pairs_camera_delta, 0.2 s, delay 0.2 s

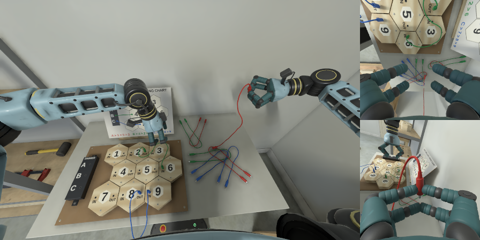R 266 -106 489, -91 8 41, 10 -91 41, 5, tips 19 -10 107, 19 11 108, -19 5 107, -19 -5 107. L -75 66 503, 21 63 74, -11 -74 66, 39, tips 19 28 112, 19 -28 112, -19 -28 112, -19 28 112. Base. Head -5 48. Camera 671, 0 -67 -74

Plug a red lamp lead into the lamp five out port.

R: position x=-47 y=-27 z=-66 rotation rx=+0.6 ry=-2.2 rz=+2.1 grip=-5 thumb thumb_x=+0 thumb_y=+7 thumb_z=-5 index index_x=+0 index_y=-12 index_z=-8 middle middle_x=+0 middle_y=-9 middle_z=-8 ring ring_x=+0 ring_y=+9 ring_z=-8 | L: position x=+3 y=-1 z=+0 rotation rx=+0.4 ry=+1.0 rz=+0.4 grip=+1 thumb thumb_x=+0 thumb_y=+0 thumb_z=+0 index index_x=+0 index_y=+0 index_z=+0 middle middle_x=+0 middle_y=+0 middle_z=+0 ring ring_x=+0 ring_y=+0 ring_z=-1 | base forward=+0 left=+0 turn_left=+0.0
